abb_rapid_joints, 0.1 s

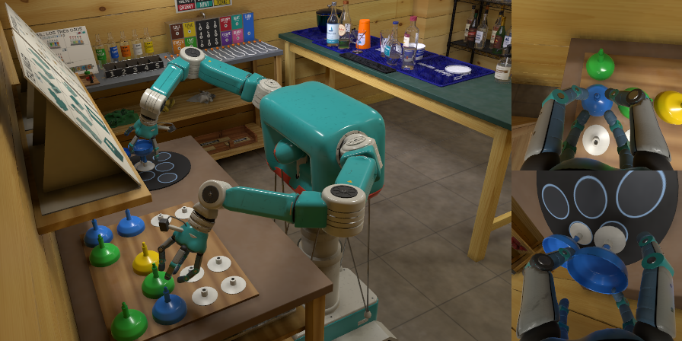R joints 107 71 -96 102 83 -89 21, 526 -374 132, 23 -41 -88, 87 50 -1, 76, tips 0 -48 123, 75 0 122, 0 42 123, -76 0 122. L joints 84 68 -69 97 -118 68 15, 635 318 125, 64 7 -77, 61 -66 45, 36, tips 0 25 123, 25 0 123, 0 -24 123, -25 0 123. Torso joints 319. Base. Camera 803 1174 871, -37 -79 -49, -89 45 -5
T_ROB_R: MoveAbsJ [107.1,71.2,-96.2,102.5,82.8,-89.2,21.4], vmax, fine, tool0;
T_ROB_R: g_MoveTo 75.8;
T_ROB_R: Set_thumb [0.0,-47.5,123.3];
T_ROB_R: Set_index [75.0,0.0,121.6];
T_ROB_R: Set_middle [0.0,41.6,123.0];
T_ROB_R: Set_ring [-75.7,0.0,122.0];
T_ROB_L: MoveAbsJ [83.5,67.9,-69.3,97.3,-117.7,67.8,14.6], vmax, fine, tool0;
T_ROB_L: g_MoveTo 35.7;
T_ROB_L: Set_thumb [0.0,24.7,123.4];
T_ROB_L: Set_index [24.6,0.0,122.8];
T_ROB_L: Set_middle [0.0,-24.4,123.3];
T_ROB_L: Set_ring [-24.8,0.0,123.1];
Set_torso [319.3];
Set_base [0.0,0.0,0.0];

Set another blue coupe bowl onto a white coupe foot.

T_ROB_R: MoveAbsJ [106.3,71.0,-96.4,102.2,82.2,-88.5,21.5], vmax, fine, tool0;
T_ROB_R: g_MoveTo 61.2;
T_ROB_R: Set_thumb [0.0,-37.6,122.5];
T_ROB_R: Set_index [75.1,0.0,121.5];
T_ROB_R: Set_middle [0.0,27.1,120.7];
T_ROB_R: Set_ring [-75.6,0.0,122.0];
T_ROB_L: MoveAbsJ [82.9,67.4,-69.5,96.8,-118.5,67.2,14.8], vmax, fine, tool0;
T_ROB_L: g_MoveTo 35.9;
T_ROB_L: Set_thumb [0.0,24.8,123.4];
T_ROB_L: Set_index [24.1,0.0,122.8];
T_ROB_L: Set_middle [0.0,-24.7,122.7];
T_ROB_L: Set_ring [-24.9,0.0,123.1];
